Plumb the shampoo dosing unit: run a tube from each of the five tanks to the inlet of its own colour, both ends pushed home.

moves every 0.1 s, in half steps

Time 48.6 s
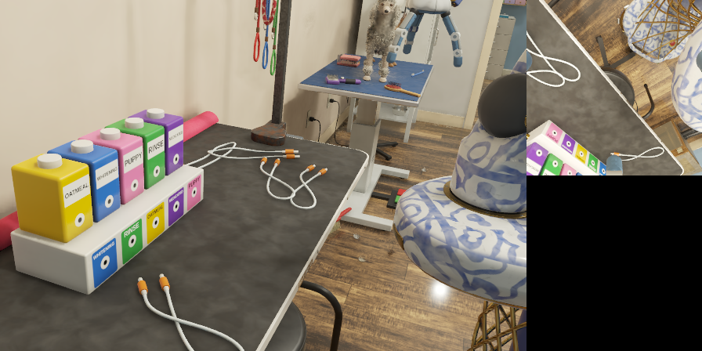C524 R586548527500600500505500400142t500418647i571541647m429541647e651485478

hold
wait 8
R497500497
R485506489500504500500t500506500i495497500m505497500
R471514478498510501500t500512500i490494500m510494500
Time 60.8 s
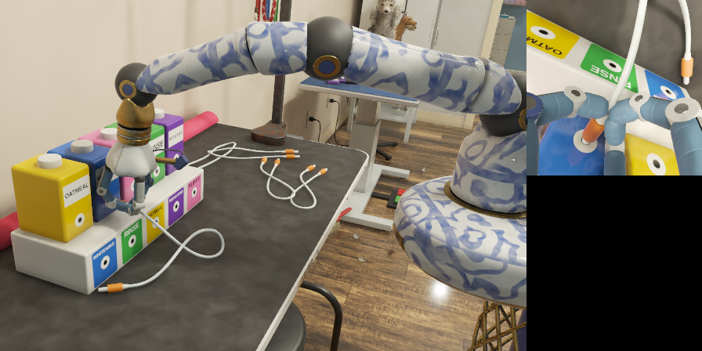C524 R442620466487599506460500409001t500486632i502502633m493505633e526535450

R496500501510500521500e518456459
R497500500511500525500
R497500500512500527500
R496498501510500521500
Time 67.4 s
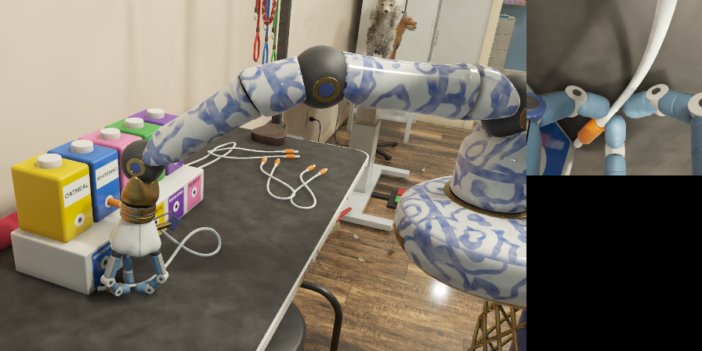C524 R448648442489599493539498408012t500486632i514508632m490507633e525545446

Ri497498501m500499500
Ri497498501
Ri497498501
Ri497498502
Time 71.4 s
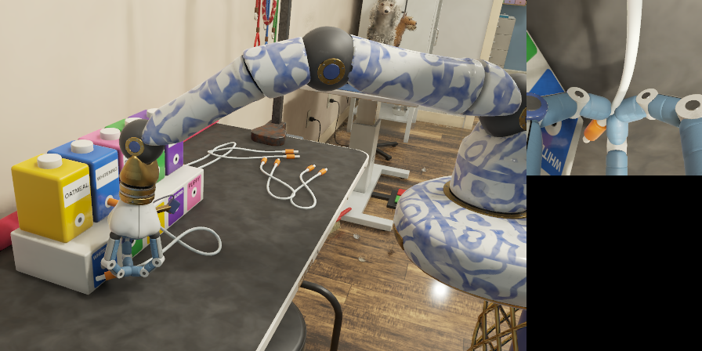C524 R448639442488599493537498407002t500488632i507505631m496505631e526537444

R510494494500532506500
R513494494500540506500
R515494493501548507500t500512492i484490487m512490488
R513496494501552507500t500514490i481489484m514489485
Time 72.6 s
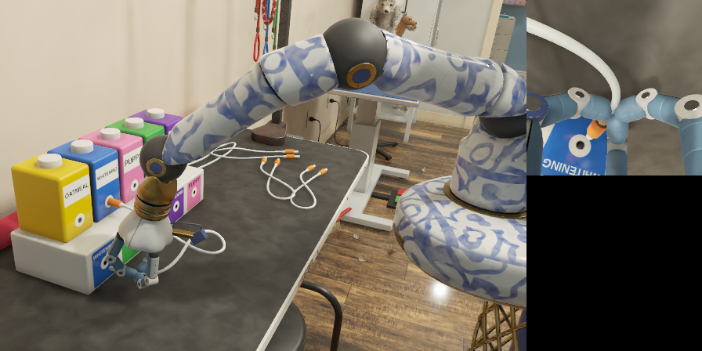C524 R451639441476596510461500408001t500489632i507505632m497505631e532532426

R500500500501500502500
hold
R500500500500500500500t500512492i485491488m511491489
hold
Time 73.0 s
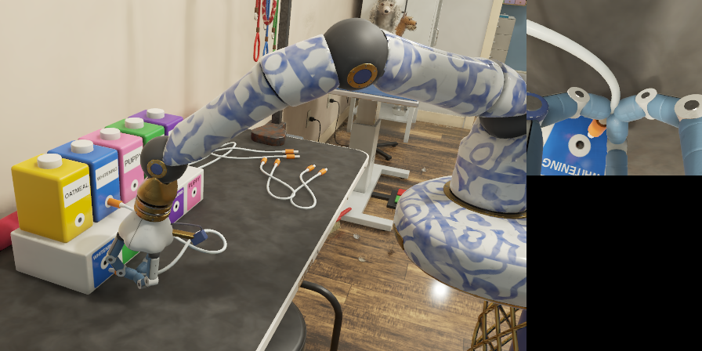C524 R451639441475596511461500408001t500489633i507505632m497505631e532532426

hold
hold
R498494507
R495490510
R493488511
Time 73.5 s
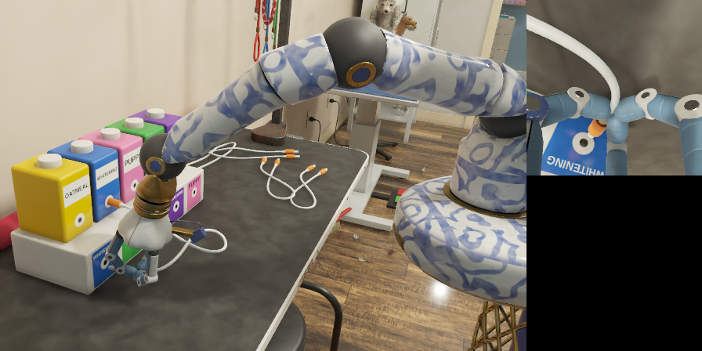C524 R450638442475596511461500408001t500489633i507505632m497505631e532532427

R495490507
R498494504
hold
hold
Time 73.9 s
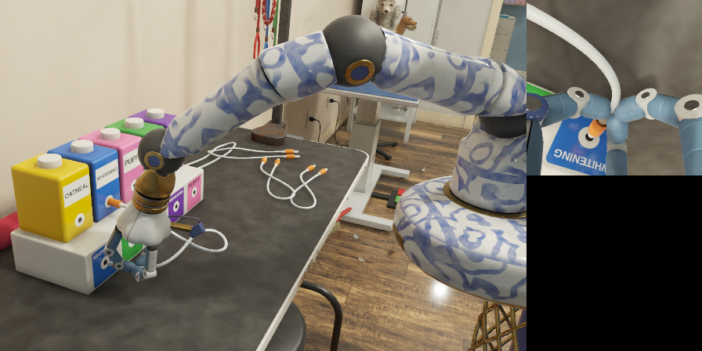C524 R449637443475596511461500408001t500489633i507505632m497505631e532531428

R500500500
hold
R494500502
R488500505
R487500506
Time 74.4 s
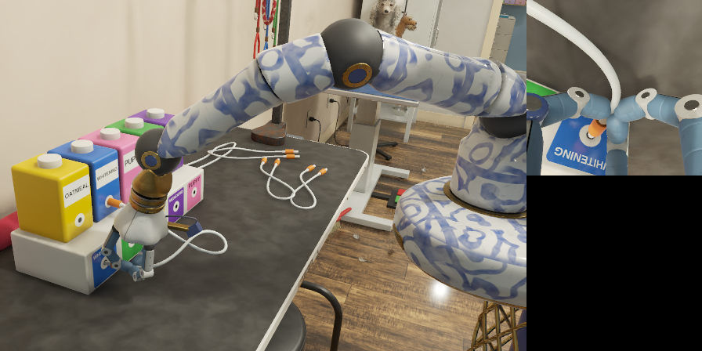C524 R448637443476596511461500408001t500489633i507505632m497505631e531532428

R490500506
R493498504
Rt500513491i483490486m512490487
Rt500515489i481488483m515489484
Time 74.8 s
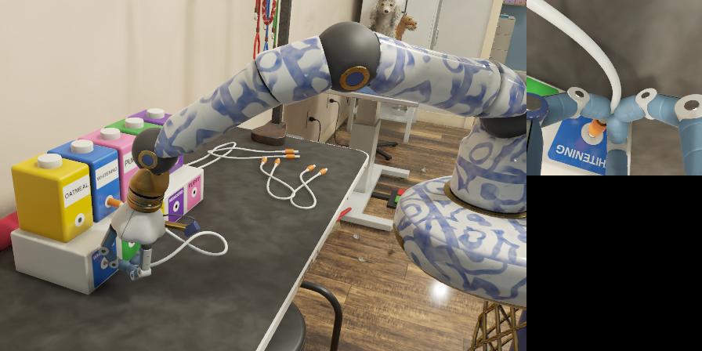C524 R447637444476596511461500408001t500489633i507505632m497505631e531534429

Rt500517487i478487480m517487481
Rt500519484i476486476m519486477
Rt500521482i474485472m521485473
Rt500523480i472484469m523484470
hold
R492504499
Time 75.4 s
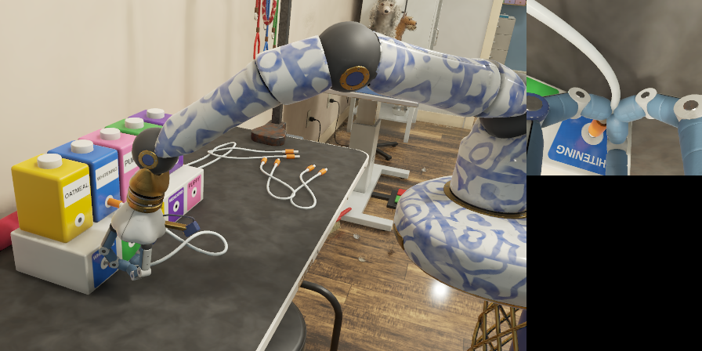C524 R447637444476596511461500408001t500489632i507504632m497505631e531534429

R489508499
R487508500501500504500
R491504502502500506500
R496500501505500512500
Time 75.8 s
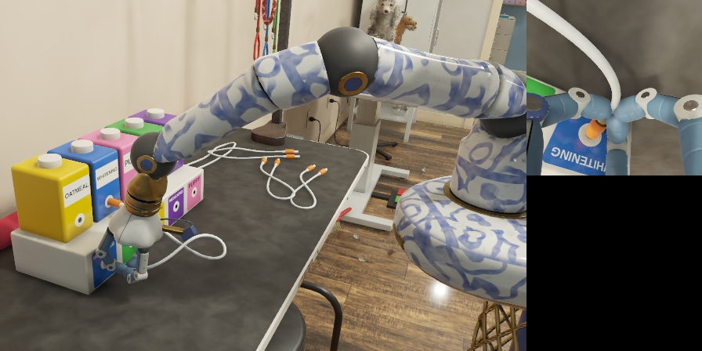C524 R445638443473596512461500408001t500489632i507504632m497505631e530535429

R496500501506500516500
R493502504506500513500
R490502503505500509500
R485502507
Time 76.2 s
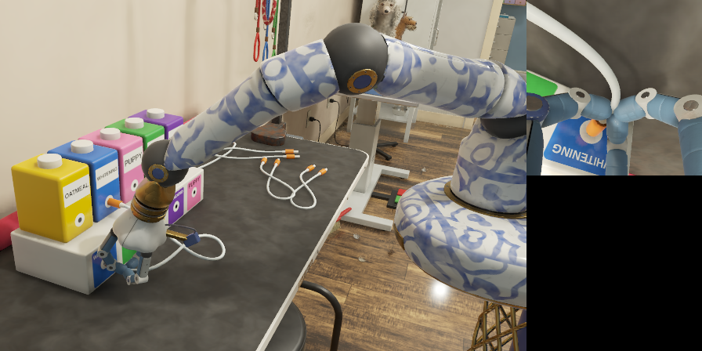C524 R445639443466593515461500408001t500489632i507504632m497505631e532534425

R481502508500500503500
R476500509
R475500511
hold
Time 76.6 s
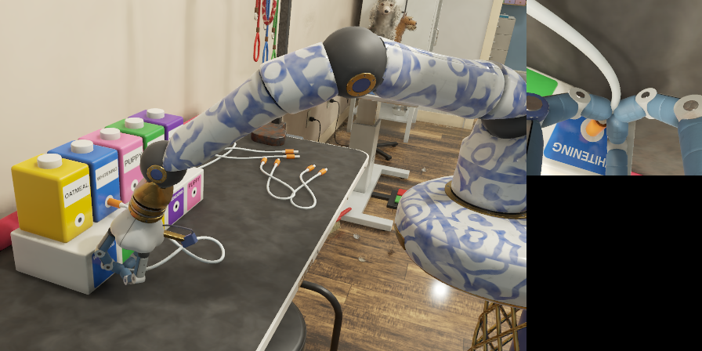C524 R444639444465592515461500408000t500489632i507505631m497505631e532535426

hold
hold
R494502502t500522481i473484470m523484471
R503500497t500516487i479487480m516488481
